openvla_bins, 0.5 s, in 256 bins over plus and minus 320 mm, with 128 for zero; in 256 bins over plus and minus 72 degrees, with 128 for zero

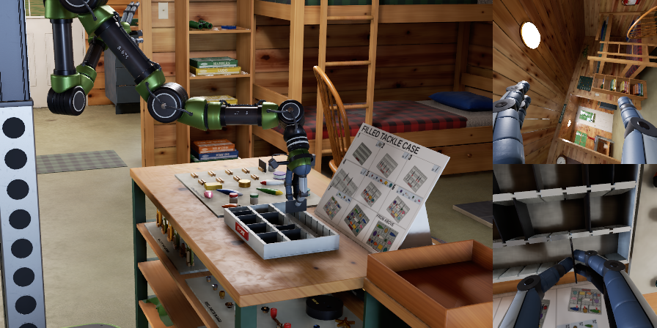R 137 102 2077, -5 94 34, -34 -33 88, 0, tips 0 -9 144, 12 5 146, -12 6 146. L -423 -548 2919, 35 -51 78, 9 85 51, 126, tips 0 75 145, 12 -74 147, -12 -74 147. Base. Camera 718, 1 -97 -26

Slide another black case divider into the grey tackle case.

128 131 129 128 128 128 0 128 128 128 128 128 128 128 128 128 128 128 128 128 128 128 255 128 128 128 128 128 128 128 128 128 128 128 128
